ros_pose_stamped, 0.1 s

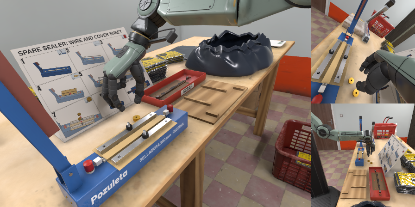R 208 640 97, 0 0 -100, -72 69 -1, 36, tips 19 28 148, 30 83 150, 8 84 149, -14 48 79. Base. Camera -239 406 352, 83 28 -48, 27 -96 -9
pose: {position: {x: 0.2078, y: 0.6396, z: 0.0972}, orientation: {x: -0.392, y: 0.920, z: -0.002, w: 0.002}}
gripper: {position: 0.0359}
thumb: {thumb_x: 0.0193, thumb_y: 0.0282, thumb_z: 0.1483}
index: {index_x: 0.0304, index_y: 0.0826, index_z: 0.1499}
middle: {middle_x: 0.0081, middle_y: 0.0839, middle_z: 0.1494}
ring: {ring_x: -0.0137, ring_y: 0.0483, ring_z: 0.0790}
base: {forward: 0.0000, left: 0.0000, turn_left: 0.000}

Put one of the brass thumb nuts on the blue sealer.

pose: {position: {x: 0.2098, y: 0.6416, z: 0.0821}, orientation: {x: -0.394, y: 0.919, z: 0.001, w: 0.003}}
gripper: {position: 0.0366}
thumb: {thumb_x: 0.0193, thumb_y: 0.0276, thumb_z: 0.1483}
index: {index_x: 0.0309, index_y: 0.0835, index_z: 0.1499}
middle: {middle_x: 0.0082, middle_y: 0.0835, middle_z: 0.1491}
ring: {ring_x: -0.0138, ring_y: 0.0483, ring_z: 0.0802}
base: {forward: 0.0001, left: -0.0001, turn_left: 0.000}
